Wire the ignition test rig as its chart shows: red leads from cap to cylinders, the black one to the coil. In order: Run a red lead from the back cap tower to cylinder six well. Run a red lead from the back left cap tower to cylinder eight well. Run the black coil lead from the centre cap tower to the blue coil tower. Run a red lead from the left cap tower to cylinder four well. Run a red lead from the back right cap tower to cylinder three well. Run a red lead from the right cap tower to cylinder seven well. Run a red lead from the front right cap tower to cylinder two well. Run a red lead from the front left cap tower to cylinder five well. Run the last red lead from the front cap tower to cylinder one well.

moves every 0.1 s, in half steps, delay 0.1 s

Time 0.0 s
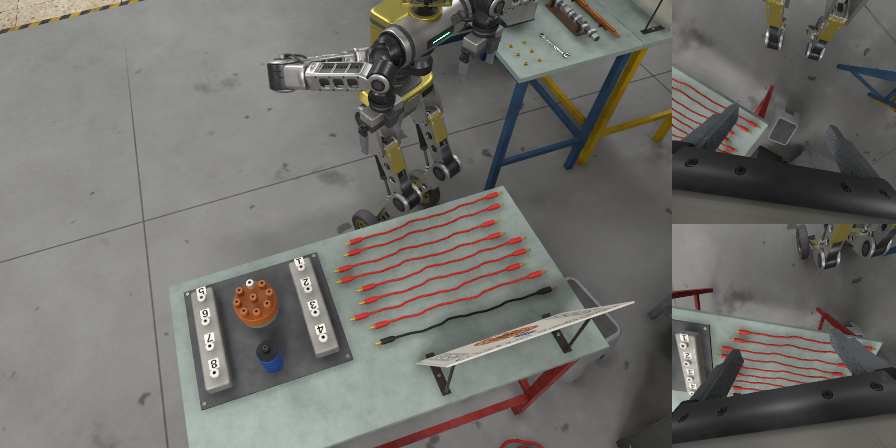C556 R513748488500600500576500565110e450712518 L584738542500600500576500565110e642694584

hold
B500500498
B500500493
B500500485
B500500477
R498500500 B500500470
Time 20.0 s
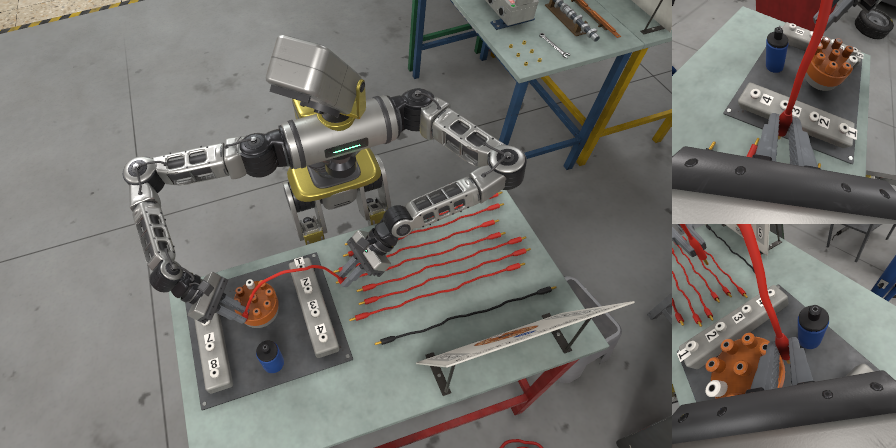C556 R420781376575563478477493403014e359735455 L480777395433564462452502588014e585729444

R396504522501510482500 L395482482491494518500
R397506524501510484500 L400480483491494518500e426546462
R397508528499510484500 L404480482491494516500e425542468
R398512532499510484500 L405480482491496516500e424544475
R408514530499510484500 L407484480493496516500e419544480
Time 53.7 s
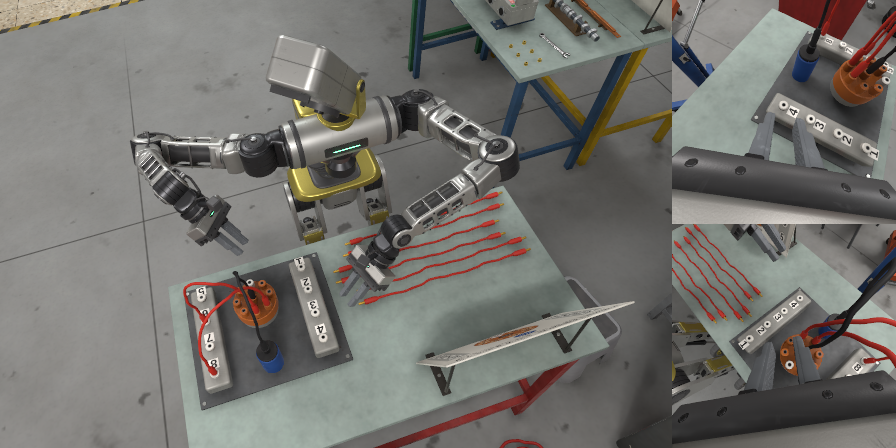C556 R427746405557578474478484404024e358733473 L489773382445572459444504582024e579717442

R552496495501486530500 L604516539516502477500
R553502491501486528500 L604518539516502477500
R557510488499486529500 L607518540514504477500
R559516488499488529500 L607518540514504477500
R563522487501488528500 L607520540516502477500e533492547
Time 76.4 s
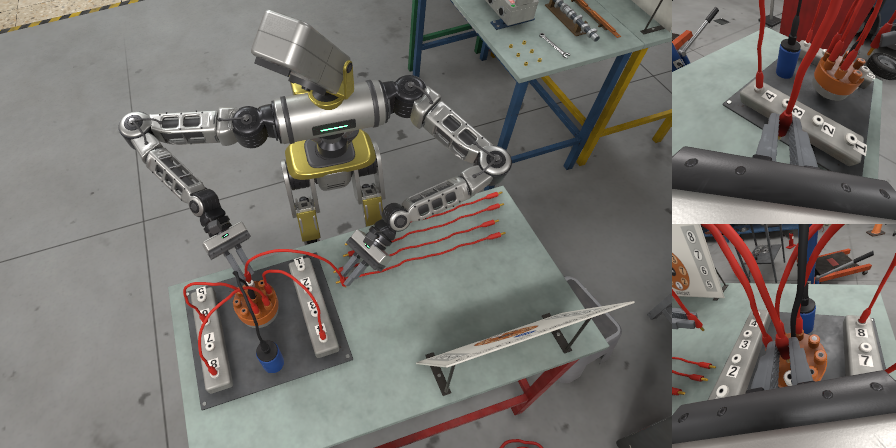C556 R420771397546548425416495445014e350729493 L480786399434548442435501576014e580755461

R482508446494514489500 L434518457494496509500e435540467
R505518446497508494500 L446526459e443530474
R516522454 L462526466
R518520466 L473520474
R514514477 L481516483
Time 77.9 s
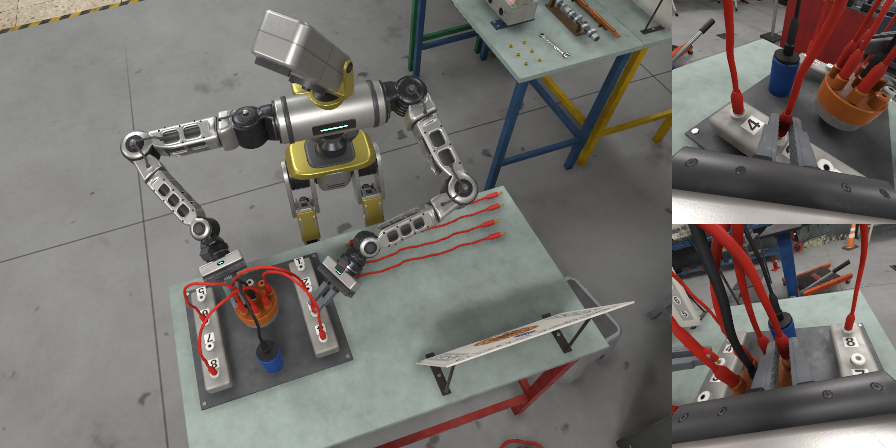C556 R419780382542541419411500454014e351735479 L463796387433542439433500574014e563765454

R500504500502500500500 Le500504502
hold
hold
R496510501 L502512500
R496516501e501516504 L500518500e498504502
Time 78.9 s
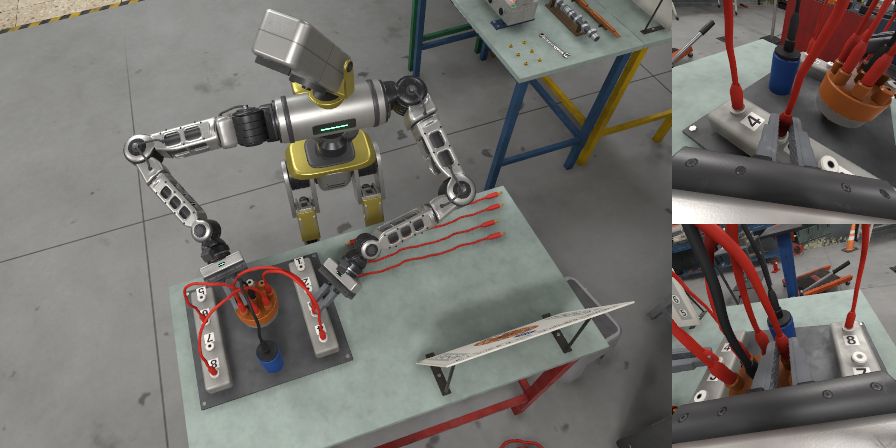C556 R419782383542540419411499454014e351740480 L463799387432540439433501574014e563769456

L500528500
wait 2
R498516500 L500526500
R498522500e500508498 Le496514501
R498530500e500516498 Le498518498
R498536500e501516496
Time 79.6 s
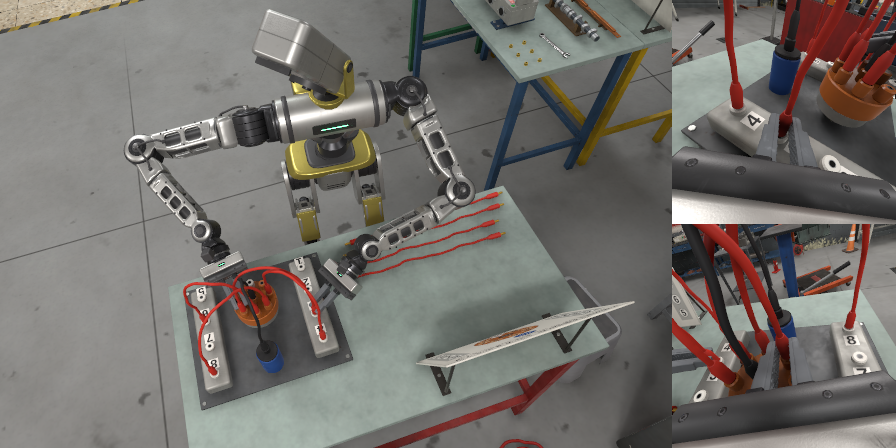C556 R419782383543539418411499453014e351742480 L463799387432539438433501574014e563772457

Re501508496
hold
R498528500
hold
hold
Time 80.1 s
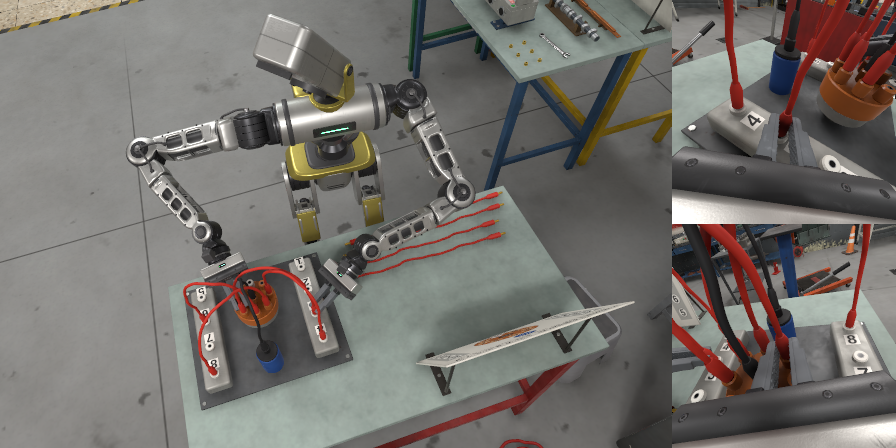C556 R419783383542538418411499454014e351743480 L463799387432539438433501574014e563772457

R498516498 L500512500
R498506500 L500502500
R498504500 L500498500
hold
hold
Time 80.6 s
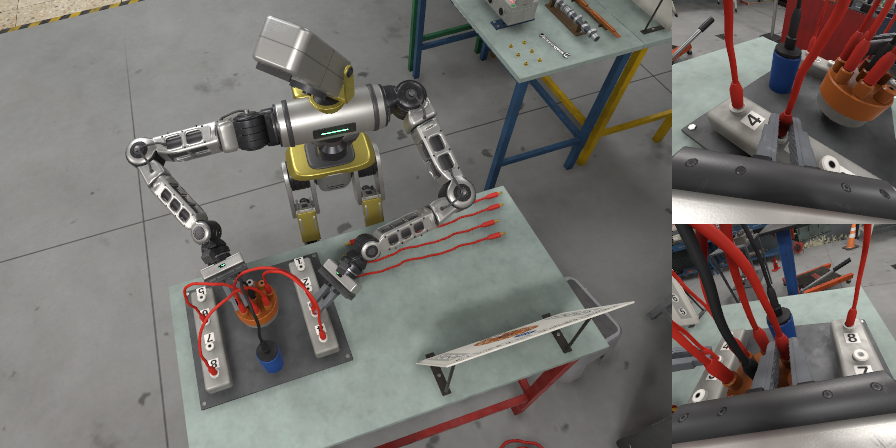C556 R419783382542541419411500454014e351743480 L463799387432541439433500574014e563771456

R498504500502500502510 L500498500500500500510
R498504500502500502507 L500498500500500500507
R500500500
hold
R498500502 L502502502
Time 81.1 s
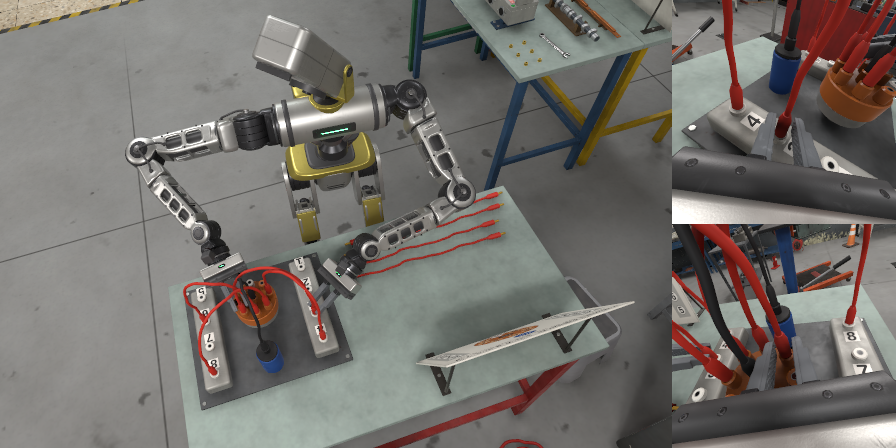C556 R419784383542542420411500454021e351743480 L463799387432541439433500574021e563771456

R492496512 L512498510
R486488525 L522490519
R482466536 L531470527502498500500e539482512
R479448540500500502503 L538450534502498498503e549466512
R481436542503496508500 L549438538503500495500
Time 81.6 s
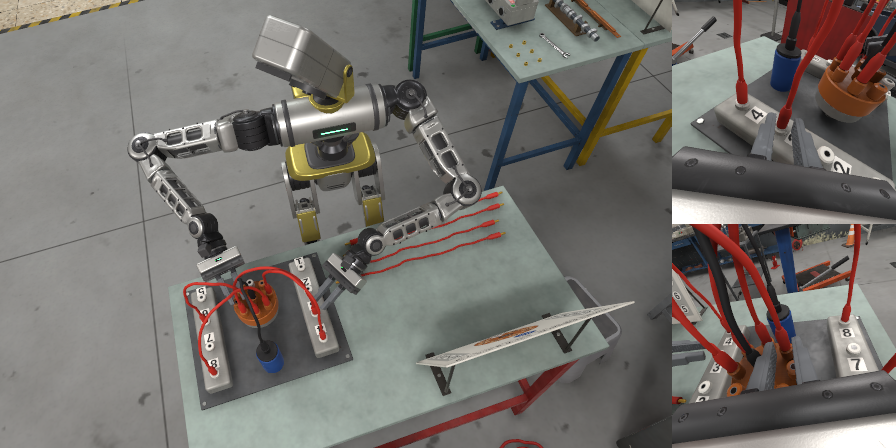C556 R416780387542542420411500454021e350745488 L468796390433542439432500574021e568769458

R487438541505490515500 L558438539505502495500
R497458531506482521500 L558458532506502491500
R505478517507478527500 L557480526508502488500
R510490510507476529500 L557492525510502488500e543446523
R512494512507478529500 L559494524510502488500
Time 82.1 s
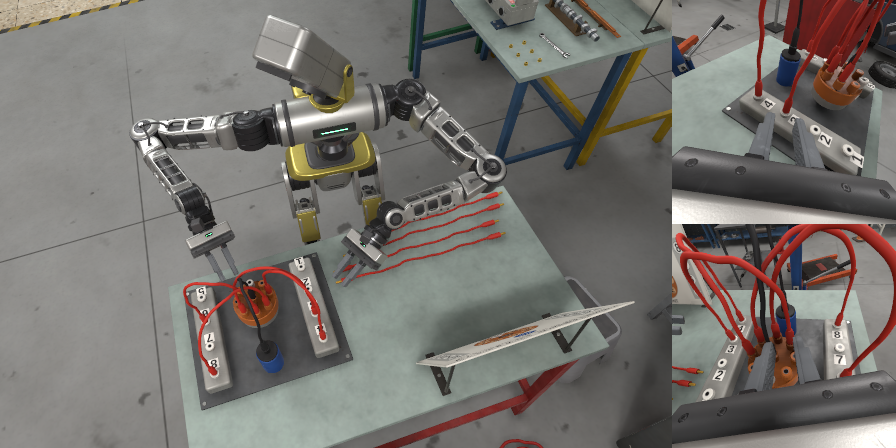C556 R414767397543554428420487442024e350742495 L484783400436551442433501574024e585753464

R513492514507478529500 L559494526512502486500
R513492514507478529500 L559496526512502486500
R514494512507478529500 L560496528512502486500
R517494513507478531500 L560496530512500486500
R521496515507476531500 L560498530512500486500
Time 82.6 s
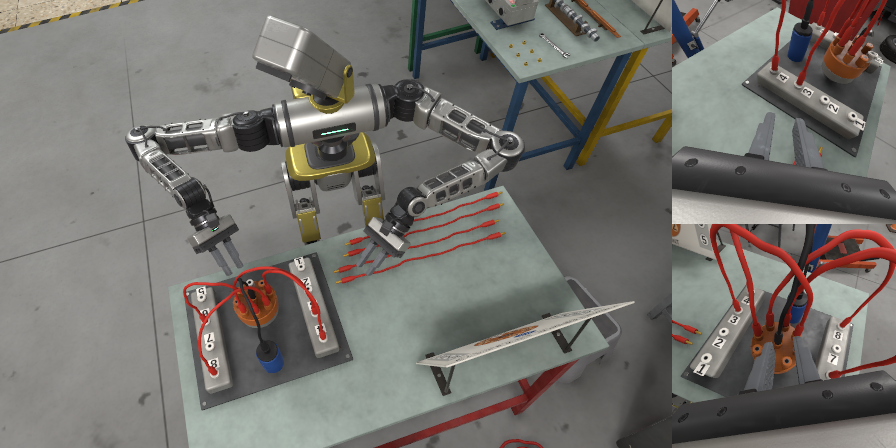C556 R418765400540570441440472425024e350739485 L500781408443564449434502575024e595742474

R523498516507476529500 L560500532512502486500e528468542
R525498516509478529500 L563500534511502484500
R527498516507478529500 L565500535511502484500
R531500515507478529500 L565502537513502483500
R533502516507478529500 L565504537515502483500
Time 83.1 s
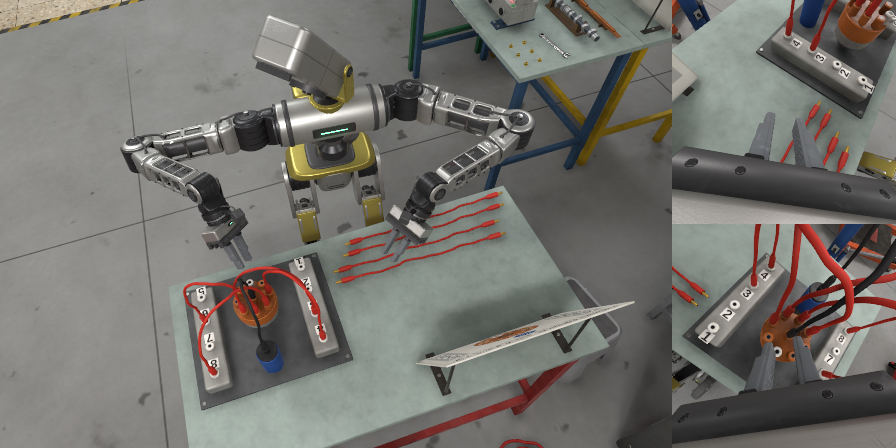C556 R424764404531583454464465414024e352735474 L516781416451575456435503576024e601737483

R538504518507478529500 L568506541515502483500
R542506517507478529500 L570506542515502481500
R547508516507478529500e546464425 L573508546515502481500
R551510515507478529500e556462423 L573510548515502481500
R558512518507478529500 L578514551517502479500
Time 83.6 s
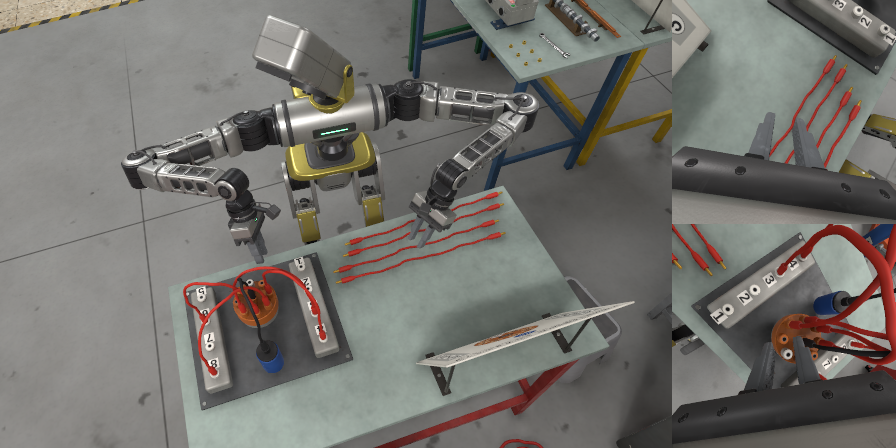C556 R435766409515592465493465406024e361729454 L535782427464587467437503578024e605735497

R564518519509478529500 L580516553519502478500
R572522518509478529500 L583516557518502476500
R578526517507478529500 L588520562518502475500
R586532517507478529500 L591522565520502474500
R592538516507478527500 L593526569522502474500
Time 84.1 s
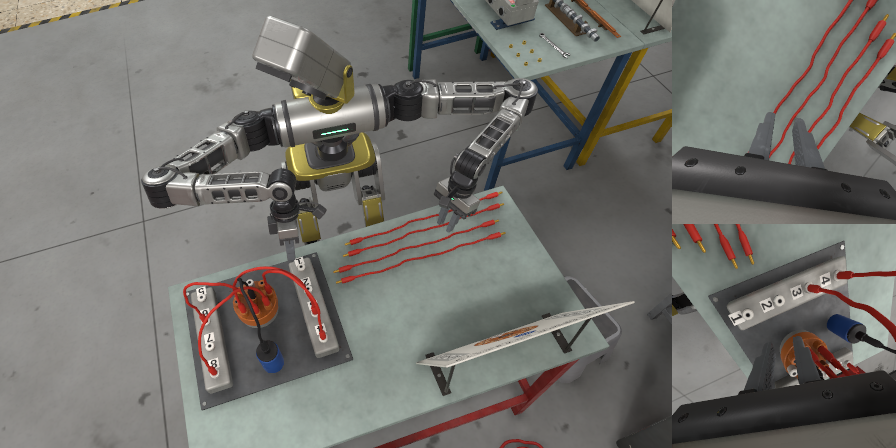C556 R453771413495596473521475406024e384721432 L557787442483597482440504580024e608736512

R594542514506480523500e634494454 L591528567522502474500
R594544514506482521500 L587528568520502476500
R594548514505484519500 L585528566518502476500
R594552514505486517500 L582530565518502476500
R593554512502486514500 L580530563518502476500
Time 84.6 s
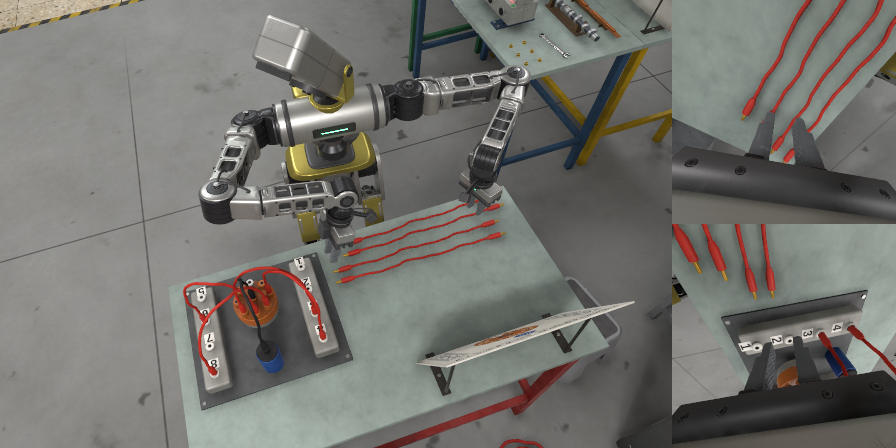C556 R478782417477594477542488410024e420721420 L582794460505600500442503581024e607737527

R591556510502488512500 L578530561518502476500e490506538
R589560511502490512500e561524512 L575530560518502476500e490508534
R585562509504492510500e604542528 L571528557517502479500
R579556509501494508500 L562524550513502481500
R565548509501494506500 L552524544514502485500
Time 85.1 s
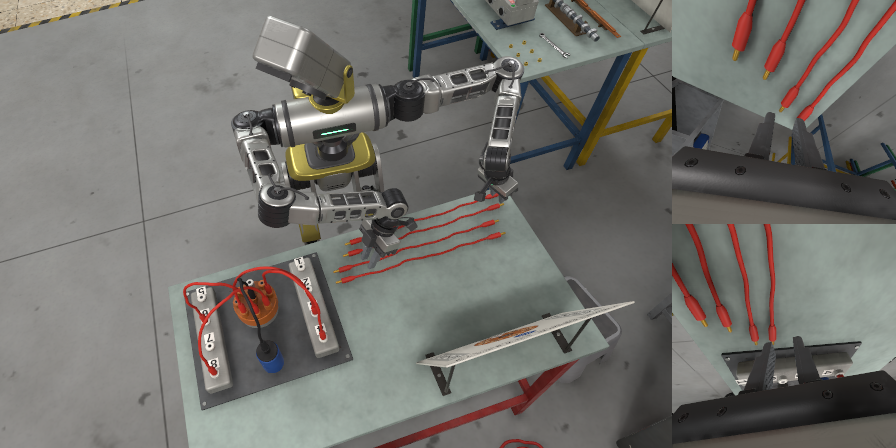C556 R505799420466591477552498415024e456733426 L604803478528595517444501583024e604738539

R547536504501494504500 L538516532510502488500
R535526502 L526512522506500491500
R518514501500498500500 L514506512
hold
hold
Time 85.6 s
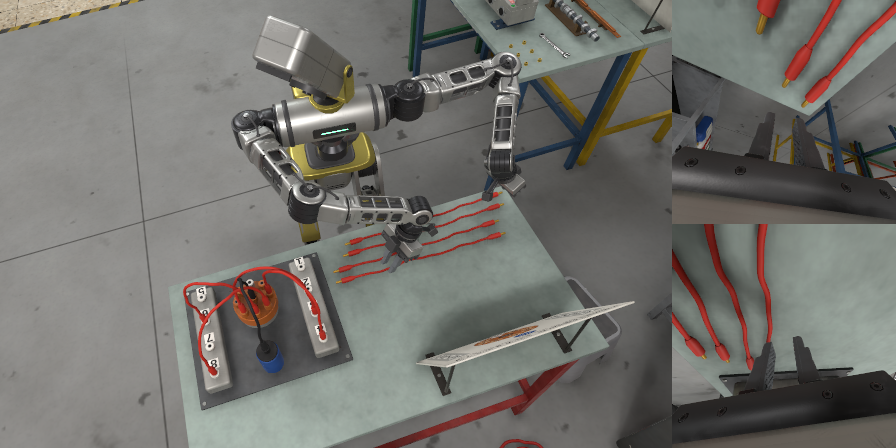C556 R515807421464590477555500416024e465738430 L612806485535591523445500583024e603737541

hold
B500500499
L500500500 B500500490
B498500474
R498500498 L500500498 B496500457
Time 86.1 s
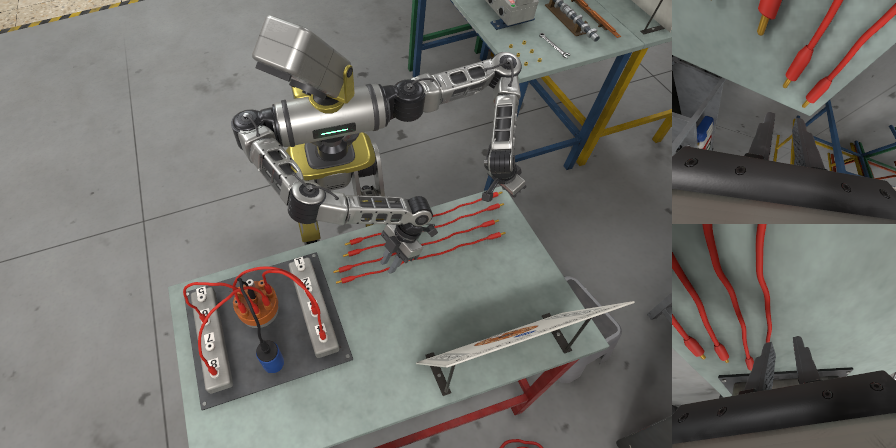C556 R514807421464590477554500416024e464738430 L612806483536591523446500584024e603737539

L498500498500502500500 B494500445
L498500498 B494500438
B494501438
B495501445
B496500458
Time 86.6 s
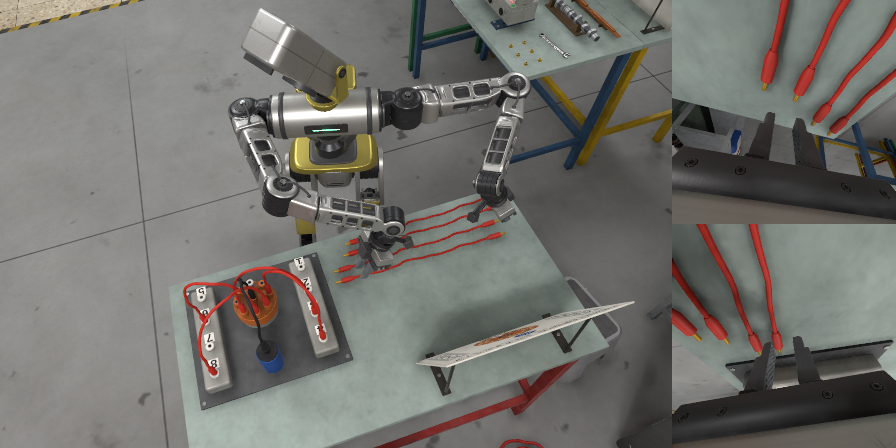C556 R491807418460591486534500406024e443738439 L601806456540591514467500594024e605737511

B498500475
hold
R502500500 L502500502
L502500502
hold
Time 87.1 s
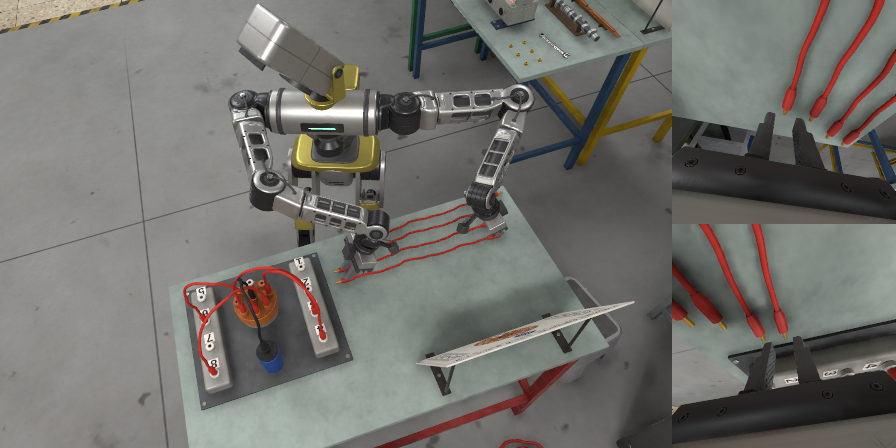C556 R485807418459591488528500404024e440738441 L597806450541591512472500596024e604737506

hold
R502516500 L500516502
R502530500 L501534504
R502538500 L500542502
R502538500 L498540502
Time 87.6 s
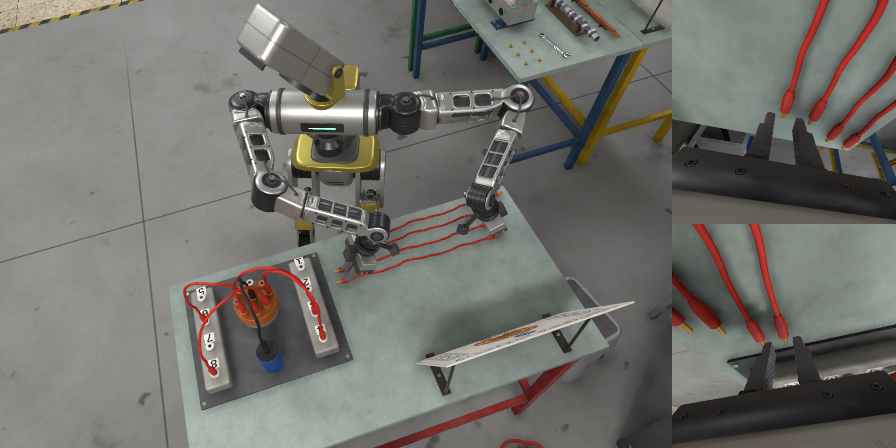C556 R485811418459590488528500404024e441741442 L597811450541591512472500596024e605737505

R500532502 L498534502
R500524500 L500524500
R500514500 L500512500
L500504500
hold
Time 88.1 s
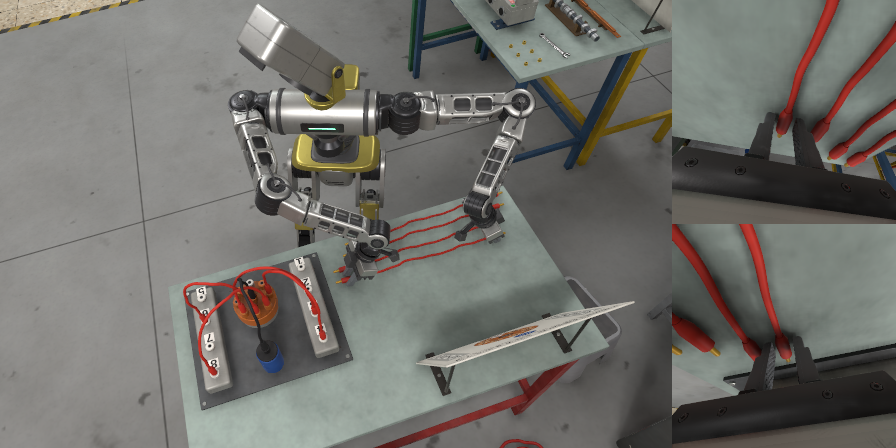C556 R485817418459590488528500404024e442744442 L597817451541591512472500596024e605737503

R500500500500500500476 L500500500500500500476
hold
hold
hold
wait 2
R500482500503500491500 L498484498497500507500
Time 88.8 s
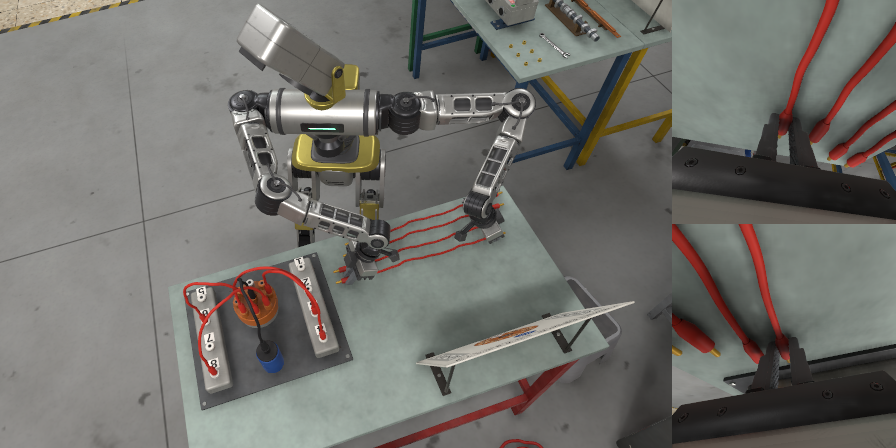C556 R485817418459590488528500404014e442744442 L597817451541591512472500596014e605737503

R500466500505500485500 L498466498497500515500
R498464498506502479500 L492462499494500521500
R498468498507500472500 L487468496493500528500
R493468497511500468500 L483470493491500532500e495504543
R489466498512500465500 L476468492490498534500e493510540
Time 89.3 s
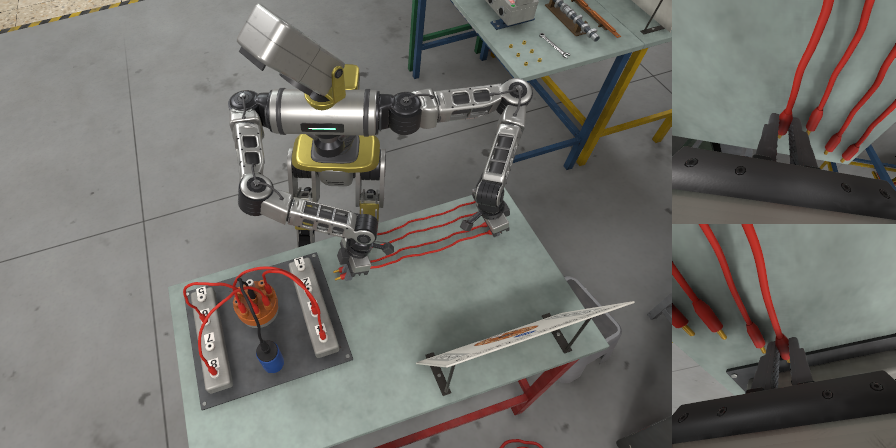C556 R485809418477597493528500404014e432740439 L595809450523597507472500596014e604736511

R485468495512500463500 L465466488488498537500
R479470494510502464500 L453466484488500537500
R471472495506506466500 L434458473489498530500
R465470498503508471500 L422448463490494524500
R464474500502512475500 L415442458491492516500
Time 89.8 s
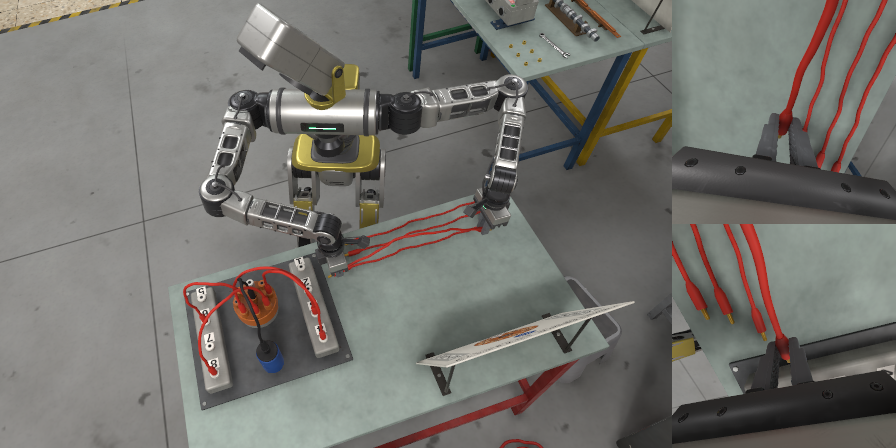C556 R479801416509600500525498403014e408739439 L582799445493600496471501596014e603738517

R462476503500514478500 L413442456492490512500
R460478503499514480500 L413444456492490510500
R456478502497514482500 L412448459490490510500
R454480502497514482500 L408450459490490510500
R450478505497514480500 L406452462490490512500
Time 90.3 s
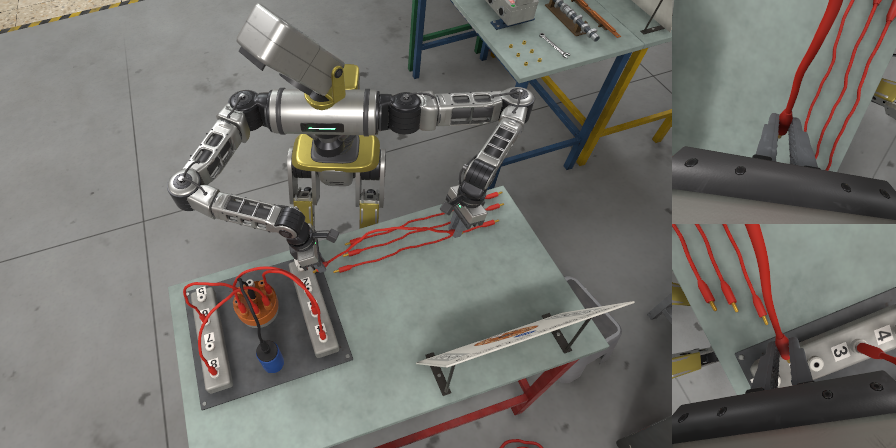C556 R466794417530595495510492401014e383740448 L555782432482597486461506592014e605737500

R446480503499514480500 L402454462490490512500
R442480504499514482500 L400458465490488510500
R438482503497514482500 L401462467490488510500
R436482503497514480500 L399464467490488512500e478478419
R432482504499514480500 L397468469488488514500
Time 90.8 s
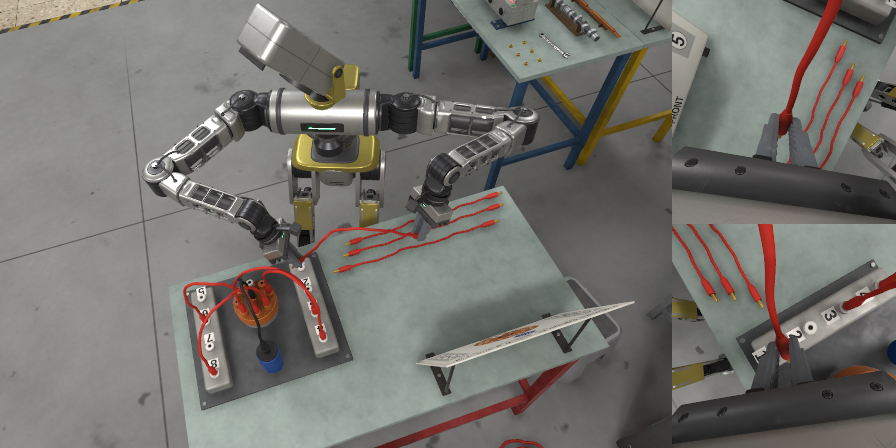C556 R450788418546588487495488401014e364743464 L528771423475593475450510586014e600733477

R429482500499514482500 L395470470488486512500
R427484499497514482500 L394476472488486512500
R422486495497514480500 L392478474486486515500
R420488494497514480500 L392482476486486515500e437476420
R417488492497514480500 L392484476486484515500e432474423
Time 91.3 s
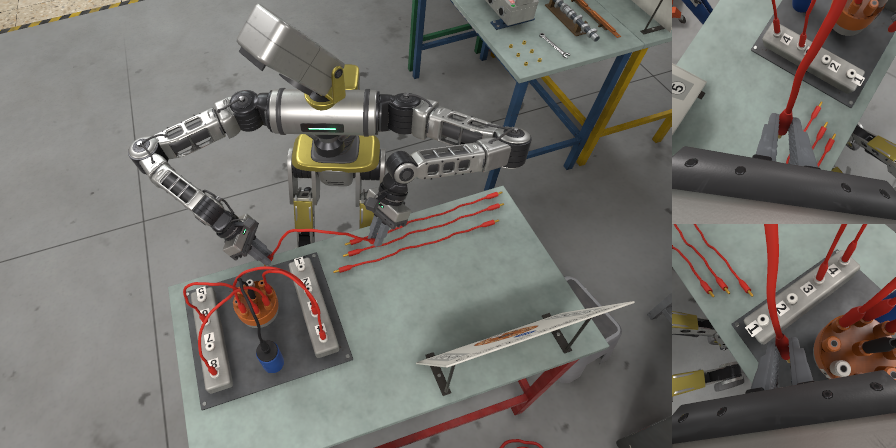C556 R432784418558579479481488403014e352744481 L502765417469587462439513579014e590728458

R417490488499514480500 L392488476486484515500e420478425
R416492482499516480500 L391492479485484517500e413486430
R417494476497516482500 L391496479485482517500e405492435
R418494470497514482500 L391498481485482517500e401496442
R422498461497514482500 L391502481483482517500
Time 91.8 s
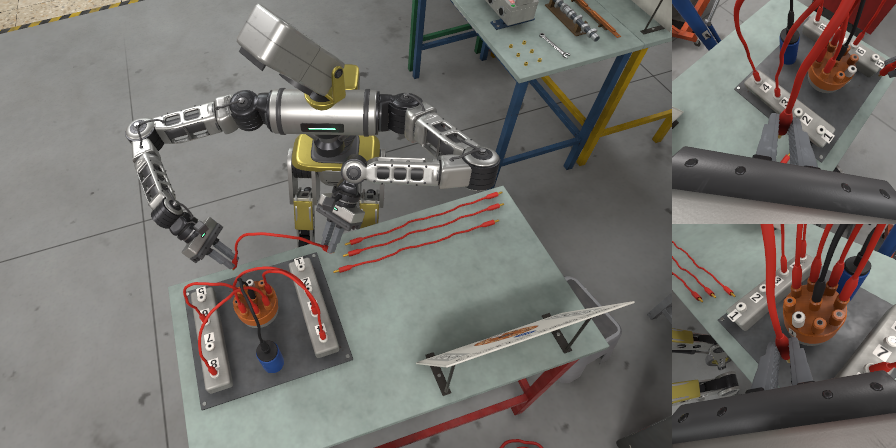C556 R407782413568565467464491407014e346743499 L469763411464575444425512565014e561723436

R425500454497514482500 L393506480483482517500
R431502443497514482500 L395508480483480519500
R440504433497514482500 L395510480481480520500
R451506419497514482500 L395512480481480520500e380522489
R459508408497514482500e526522428 L397514480481478520500e380524499
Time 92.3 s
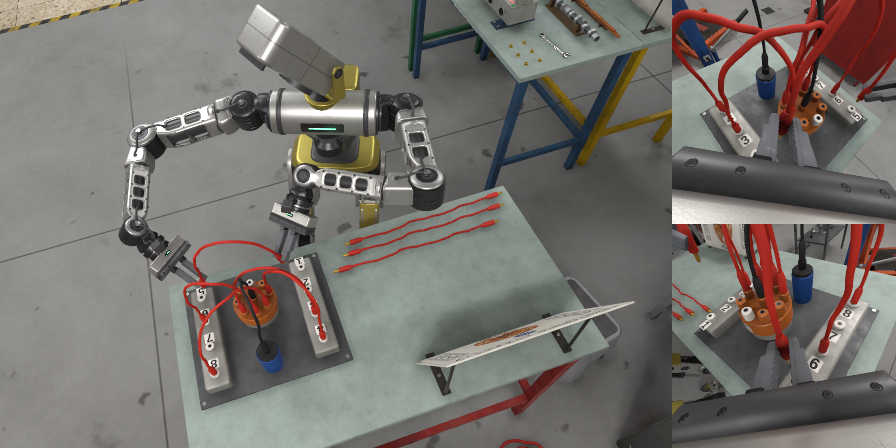C556 R390782399573553457452495412014e347746496 L442765406464560429414508551014e536726428

R474510399497512484500 L401516477481478518500e388530508
R490512394498512488500 L408518473483480517500e397534516
R512520407498510490500 L428524462488486512500e422532518
R532528425499506494500 L449530450491492508500e446528516
R542530448 L469530449495496505500
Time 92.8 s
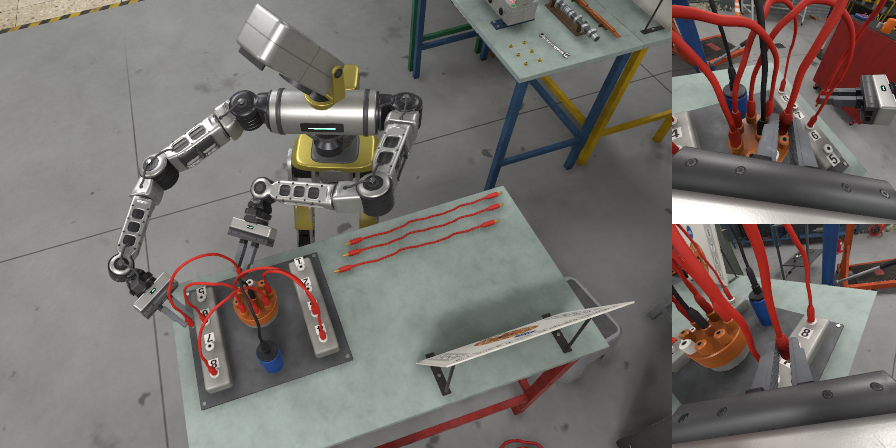C556 R387786373575542449444500417014e358753473 L418770399469544416406501535014e506734431

R540526464 L482528452
R533518478 L491520461
R524514486 L495516472
R513508494 L500510486
hold
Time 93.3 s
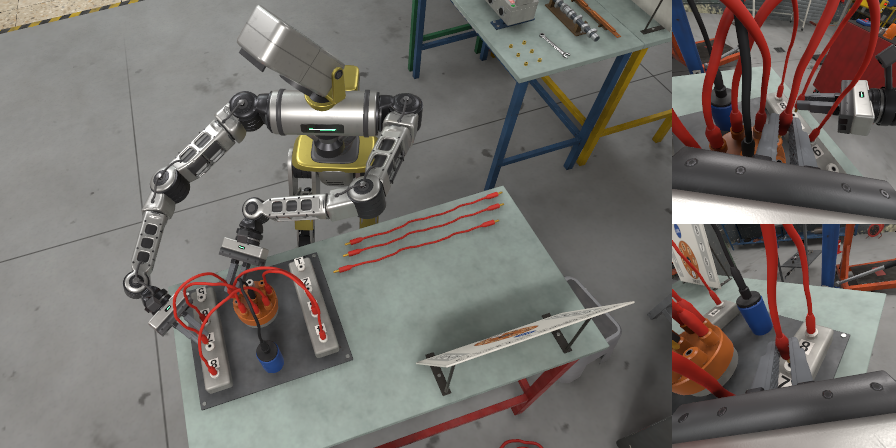C556 R395792366575542449443500418014e366757464 L413776389469542415406500534014e501739433

R500500500
hold
L500500498
hold
hold
R500510500500500498500 L500508500
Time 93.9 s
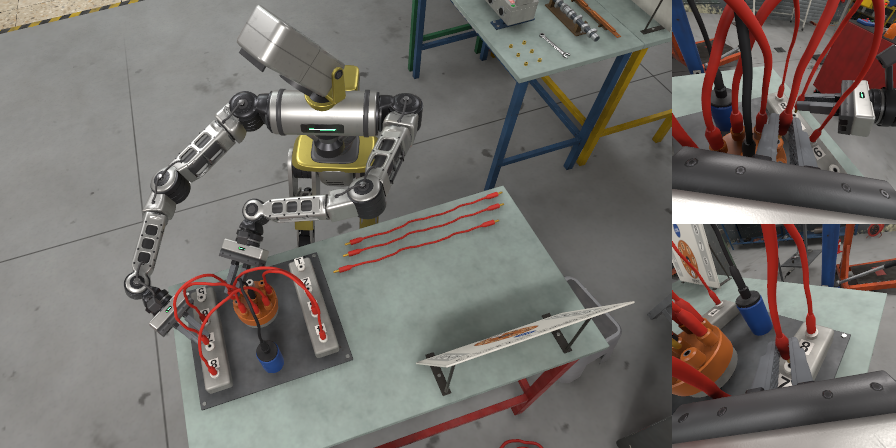C556 R395792365575542449443500418014e367757464 L413776389469542415406500534014e501739433

R500520500498500498500 L502518502
R500524500 L502522500
R500518500 L500520500
R500510500 L500512500
hold
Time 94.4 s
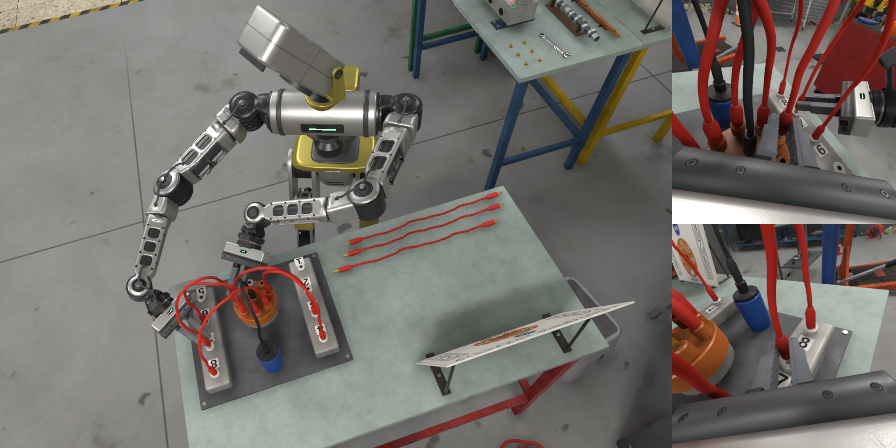C556 R395796366575541448443500418014e368759463 L414780389469542415406500534014e501741433

hold
R500516500 L500514500
R500528500 L500526500
R500536500 L500534500
R500536500 L500532500
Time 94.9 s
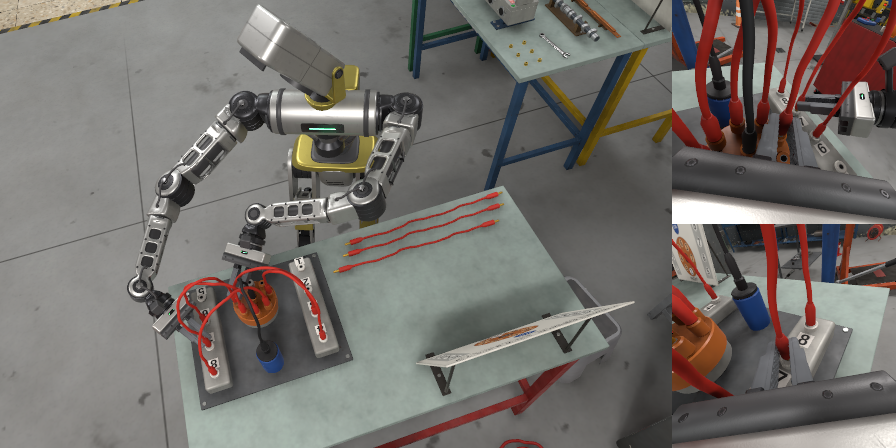C556 R395798366575540448443499418014e369760463 L414782389469541414406500534014e501743434

R500536500 L498532500504500497500
hold
hold
hold
R500512500 L500512500
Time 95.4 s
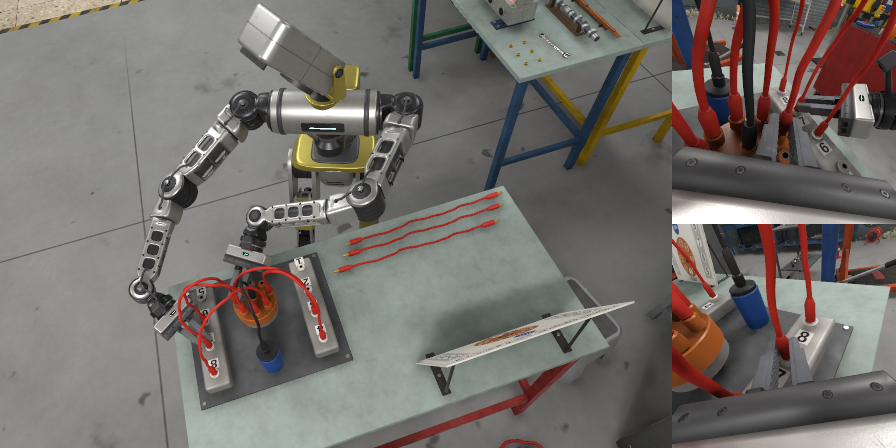C556 R395799366575539447443499418014e370762462 L414783389469539413406500534014e500745434

R500502500 L500500500
R500498500 L500498500
hold
hold
R500498502500500500510 L500498500500500500510
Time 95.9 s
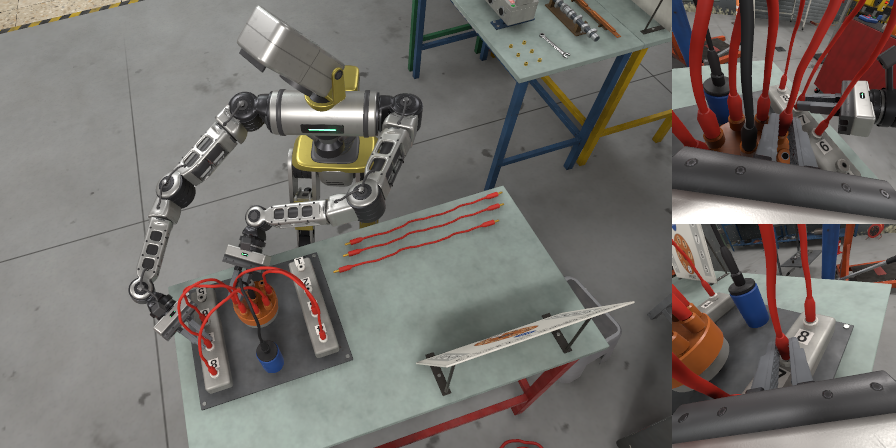C556 R395799366575541448443500418014e369761463 L414783389469542414406500534014e501744434

R500498502500500500507 L500498500500500500507
hold
L500500500
R492498503 L503498508
R481494509 L507494519
